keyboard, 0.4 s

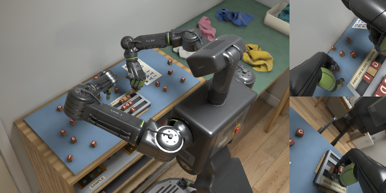R 19 1115 1104, -18 97 -17, 63 -1 -78, 7, tips 15 30 124, 16 60 126, 7 45 63, -10 43 56, -22 41 51. L -120 1130 1065, 1 100 -2, 38 -2 -93, 16, tips 15 -25 124, 15 -69 126, 6 -43 73, -10 -41 64, -22 -39 59. Base. Camera 1203, 4 73 68, 100 -6 0

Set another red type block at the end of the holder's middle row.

R> a13 f7 s6 q6 x7 L> a41 f12 w27 i1 e11 j1 x1 ring 0 1 1 little 0 0 1
